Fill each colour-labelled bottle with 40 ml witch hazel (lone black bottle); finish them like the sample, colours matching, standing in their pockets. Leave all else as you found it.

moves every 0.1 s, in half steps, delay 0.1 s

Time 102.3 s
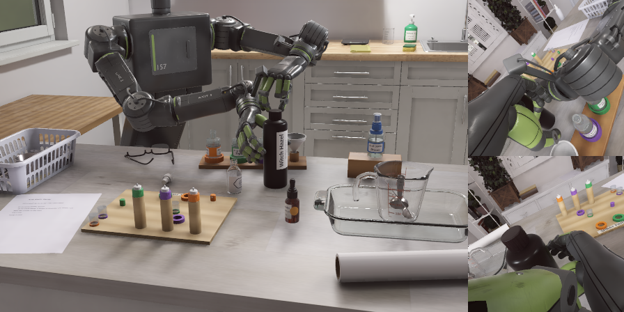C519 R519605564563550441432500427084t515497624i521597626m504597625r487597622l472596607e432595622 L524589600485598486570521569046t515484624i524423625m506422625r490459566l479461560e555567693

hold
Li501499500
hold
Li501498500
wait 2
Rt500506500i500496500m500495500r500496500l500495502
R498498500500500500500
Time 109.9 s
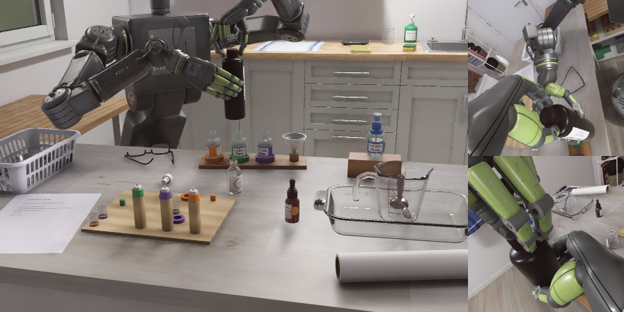C519 R497577619578550537543501410048t514516624i521579625m504581625r488579622l472576609e382588608 L497555619500600501598500519031t515477624i523433626m506430625r490459566l479461560e544545679

Lt500496500i500507500m500505500
Lt500501500i500502499m500505500
Rt505547482i500473493r500491499 L500498502500498498500m500505500
Lt500497500i500504499m500501500
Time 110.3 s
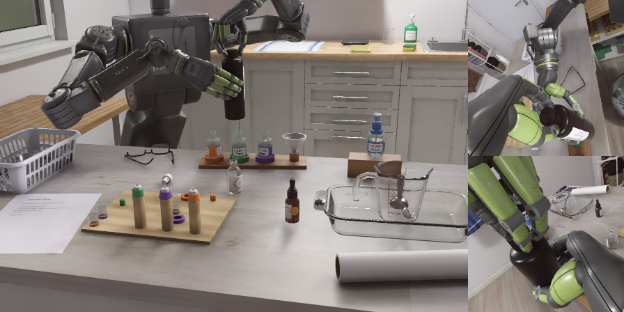C519 R496577619578550537543501410048t514516624i521579625m504581625r488579622l472576609e382588608 L497555619500600501598500520025t515477625i524437627m506435625r490459566l479461560e544545680

L500498504498498500500t502477495i499512497m499507497r500500499l500500499
L500498504498496500500t503463487i497519494m499513493r500500497l501500497
L500498504500486500500t504462485i496520492m499516492e509496511
L500498502500472500500t504463485i496522492m500517492r500500497
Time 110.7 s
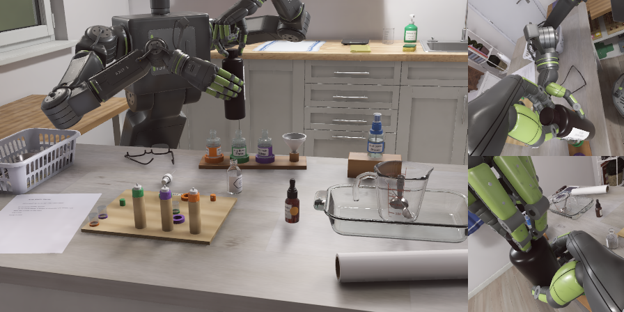C519 R497577619578550537543501410048t515516624i522579625m504580625r487579622l472576609e382588608 L497555619500600500597500522022t515475625i524439626m506437625r490459565l479461559e544545680

L500498502500458500500i496522491r500500497l501500498
L500498504500450500500t507460482i496524490m499520490l500500498
L499498504498450500500t509460482i495522490r500500497l500500498
R498496502498500500500 L500498502498454500500t514459482r500500497l500500498
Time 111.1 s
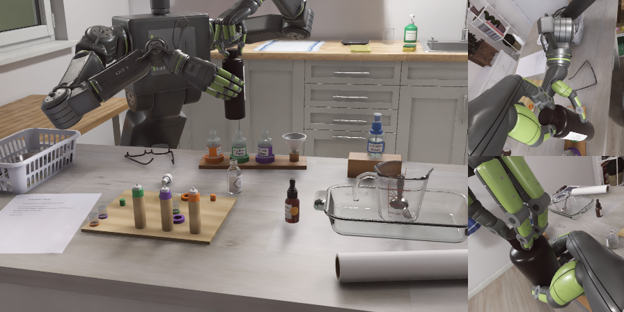C519 R497577619578550538543501410048t515516624i522579625m504580625r487579622l472576609e382588608 L497555619500600501590499545021t510474624i524440626m508437625r490460562l479461556e549544685

L502498500500472500500t519454478i499523490m499522489l500499498
L500498502500490500500t519452474i492520490m498525486r500499497l500499498
Lt520452474l500499498
Li492523488
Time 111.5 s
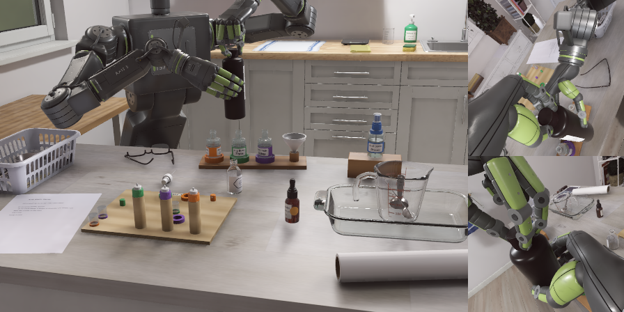C519 R497576619578550538543501410048t515516624i522579625m504581625r487579622l472576609e382588608 L497556620500600501575500566017t505473623i526444625m504437625r490459558l479460553e551543688

L500498502500496500500t523454476i496523489m500524487r499499499l500499499
L500496502500486500500t523457479i496521490m499522489l500499499
L500496502500474498500t523460482i495519491e505486511
L500496502498456498500t524462483m503519490r500499499
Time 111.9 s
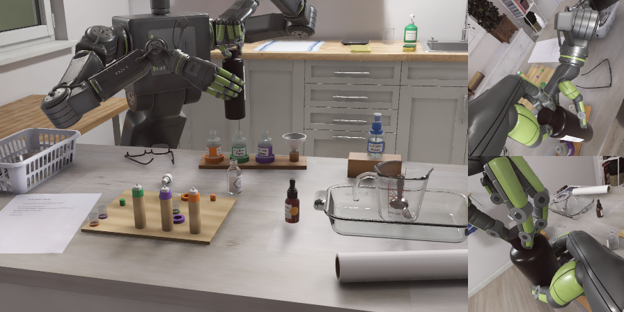C519 R497577618578550538544501410048t515517624i522579625m504581625r487579622l472576609e382588608 L497556620499600501572500569017t505472623i525443625m502437625r490458557l478459551e551543689

L500498502498440500500t524464484i493520491m506515492
L498496502500424500500t522469486i488523489r500499499
L498496502500410500500t522471487i487525487m504516492e491448511
R498498502 L498496500498404500500t522473488i486527487
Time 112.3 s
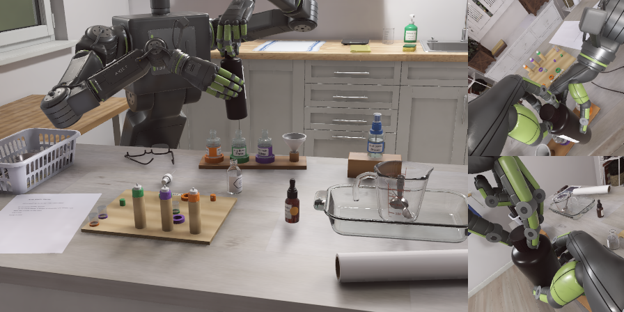C519 R496576619578550538544501410048t513517624i522579625m504581626r487579622l472576609e382588608 L497556620500600501546500589013t508467622i533441626m502438625r490458556l478458551e553537692

L498496500500404500500t520474489i489526488m503520492
L496496502500406500500t511473488i491528487
Rm500483495r502491498 L494498503500406500500t500472489i491528487m501511494
L494498503500406502500t494472489i491528488m500507496e435446464
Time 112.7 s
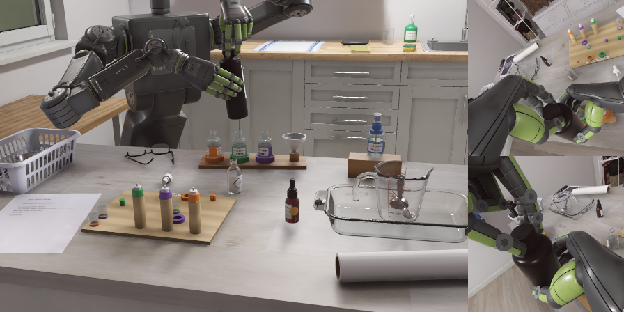C519 R496576619578550538543501410048t514516624i522579625m504581626r487578622l472576609e382588608 L497555619500600500478500598017t530471624i529436627m505442624r490457556l478458551e547526690

L492498503500408502500t488472490i495529487m501499500e422426475
L492496503500408502500t485471490i496526489m501496502e408414485
L495496505500408502500t485470490i495525490e398422488
L496496502500418502500t483470489i496524491m501497502e404442490
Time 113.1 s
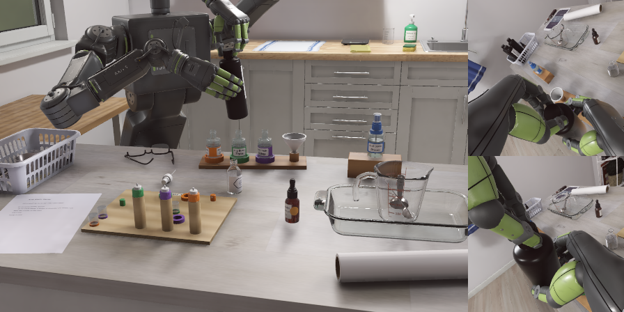C519 R496577618578550538543501410048t516517624i522579625m504581625r487577622l472576609e382588608 L497556619501600500416501553014t535472623i524437626m505449620r490457556l478458551e531511685

L496498502500432504500t484469489i492527489
L498500500500462504500i488528487m501506498
L500502502500488504500t496470488i493528488m501511496e487500494
Lt501473490
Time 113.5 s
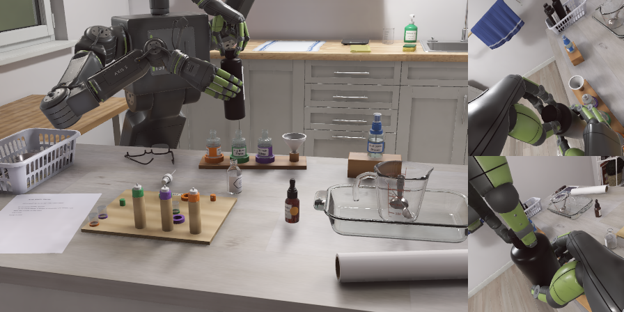C519 R496577618578550537543501410048t516516624i522579625m504580625r488577621l472576609e382588608 L497555619501600500400501508020t517473625i529439627m505437625r490457556l478458551e516504682

L497498506t505480493i493519492m501513495
Lt505482495i499515495m500509497
Lt502492499i501505499m500502500
Lt499499500i501498501m499497501
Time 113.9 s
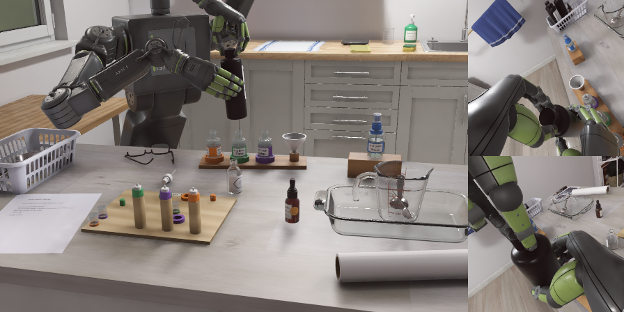C519 R496577619578550537543501410048t515516624i522579625m504580625r488577621l472576609e382588608 L497555619500600500400500508021t513475624i522440626m506438625r490457556l478458551e515503683

Rt505547482i498473494r501493499 Lt499501499i500496500m500495500
L500500504500502500500t499503499i499495499m500493500
L500500504500504500500t501512499i499482498m501483500r500502504l500501504
L500498504500508500500t502509500i500482498m501486500r500501504l500501503
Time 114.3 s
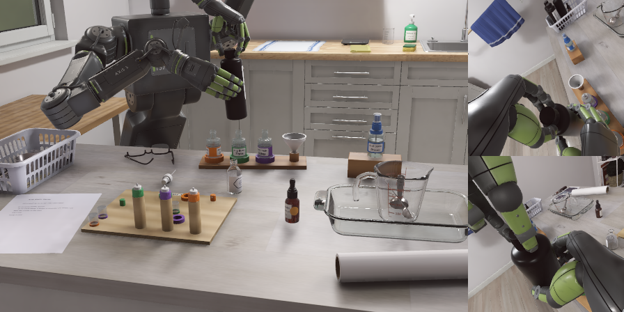C519 R496577618578550537543501410048t515516624i522579625m504580625r488578621l472576609e382588608 L497555619500600500400500508028t512477624i524435627m505434625r490457556l478458551e515503683

L502496504500534500500t502505500i500488499m501493500r500502507l501502506
L502496504500562502500i500499500l500501503
L502498504500584502500t501499500i500503500r500500504l500500503
L503498506500596500500i500503500r500500502l500500502e578514545
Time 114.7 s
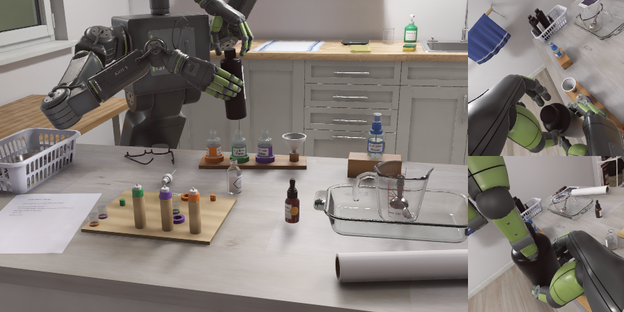C519 R496577618578550537543501410048t515516624i521579625m504580625r488577621l472576609e382588608 L497555619500600500406500533050t514485624i524419625m506422625r490460562l478461556e522503686

L500496504500602500500i500502500r500500502
L499498504500602500500t500499500r500500502
L500500504500602500500r500500502l501500501e577554537
L500498504500602500500
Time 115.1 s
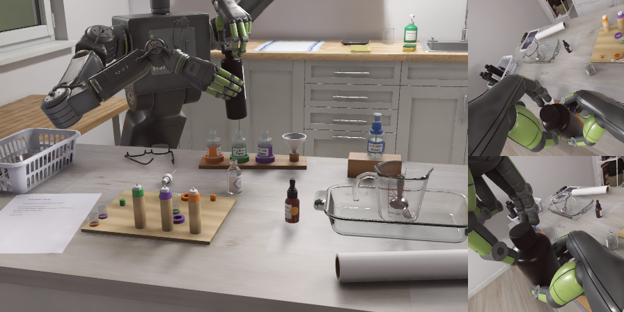C519 R496577619578550537543501410048t515516624i521579625m504580625r488577621l472576609e382588608 L497555619500600500454500589047t515484624i524422625m506422625r490460565l478461558e539509696

L500498504502602500500
L502498502502602500500
L502498502500604500500
L500500502500604500500e508560469
